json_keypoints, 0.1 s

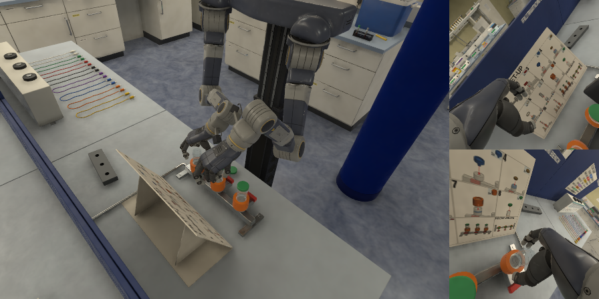R 393 29 143, 0 0 -100, 64 -77 0, 62, tips 14 8 124, 24 85 125, 6 86 125, -10 40 66, -22 39 60. L 502 239 282, 0 0 -100, -90 44 0, 56, tips 15 -11 124, 24 -82 126, 6 -82 125, -10 -40 66, -22 -39 59. Base. Camera 874 628 895, -53 -50 -68, -71 70 4
{"right": {"points": [392.7, 29.0, 262.9, 366.3, 61.0, 143.0, 419.1, -2.3, 142.8], "thumb": [14.5, 8.1, 124.4], "index": [23.7, 85.5, 125.3], "middle": [6.5, 85.5, 125.0], "ring": [-10.0, 40.5, 65.7], "little": [-21.6, 39.3, 59.6]}, "left": {"points": [502.0, 239.0, 401.5, 467.5, 255.8, 281.7, 535.7, 222.8, 281.4], "thumb": [14.7, -11.2, 124.3], "index": [23.9, -82.2, 125.6], "middle": [6.1, -81.8, 125.4], "ring": [-9.7, -40.2, 65.6], "little": [-21.5, -39.3, 59.2]}, "base": [0.0, 0.0, 0.000]}

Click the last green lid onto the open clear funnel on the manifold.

{"right": {"points": [391.9, 28.9, 287.4, 365.1, 60.7, 167.5, 418.6, -2.3, 167.3], "thumb": [14.6, 8.0, 124.4], "index": [23.6, 85.6, 125.3], "middle": [6.5, 85.4, 125.0], "ring": [-10.1, 40.2, 65.2], "little": [-21.4, 39.4, 59.7]}, "left": {"points": [501.5, 239.2, 401.9, 466.9, 256.1, 282.1, 535.4, 222.9, 281.8], "thumb": [14.7, -11.3, 124.4], "index": [23.8, -82.4, 125.6], "middle": [6.1, -81.9, 125.3], "ring": [-9.8, -40.3, 65.2], "little": [-21.4, -39.5, 58.7]}, "base": [0.0, 0.1, 0.000]}
